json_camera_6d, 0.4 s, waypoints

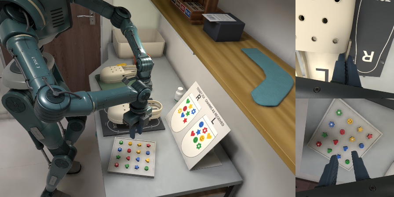R -47 139 995, -10 78 61, 70 -39 61, 28. L -36 14 1223, -11 78 61, -13 -62 77, 3. Base. Camera 868, 10 -79 -61
{"right": {"position": [-0.047, 0.139, 0.995], "rotation": [-0.711, -0.486, 0.508, 0.696, -0.385, 0.606], "gripper": 0.028}, "left": {"position": [-0.036, 0.014, 1.223], "rotation": [-0.985, -0.001, -0.173, -0.134, -0.623, 0.771], "gripper": 0.003}, "base": [0.000, 0.000, 0.000]}

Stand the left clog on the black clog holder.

{"right": {"position": [-0.047, 0.139, 0.996], "rotation": [-0.711, -0.486, 0.508, 0.696, -0.385, 0.606], "gripper": 0.028}, "left": {"position": [-0.039, 0.032, 1.238], "rotation": [-0.985, 0.000, -0.170, -0.134, -0.619, 0.774], "gripper": 0.000}, "base": [0.000, 0.000, 0.000]}
